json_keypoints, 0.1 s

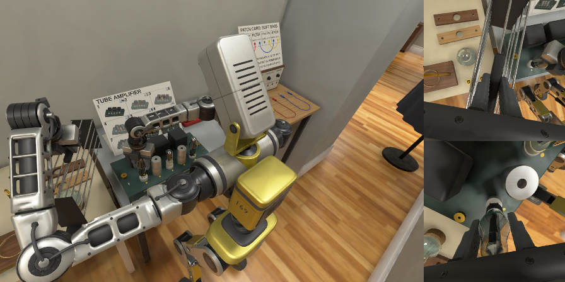R 373 194 161, 0 0 -100, -75 -66 0, 42. L 378 403 376, 37 -20 -91, -47 -88 0, 16. Base. Camera -209 418 885, 50 -54 -68, -65 -75 12
{"right": {"points": [372.9, 194.1, 280.9, 396.2, 214.4, 160.9, 350.0, 173.3, 160.9]}, "left": {"points": [332.8, 426.6, 484.9, 369.1, 387.1, 376.1, 385.9, 418.4, 376.1]}, "base": [0.0, 0.0, 0.000]}

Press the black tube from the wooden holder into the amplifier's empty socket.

{"right": {"points": [373.1, 192.9, 281.5, 392.1, 209.4, 161.5, 354.6, 176.1, 161.5]}, "left": {"points": [332.1, 426.3, 486.2, 372.2, 393.4, 377.6, 381.8, 411.3, 377.6]}}
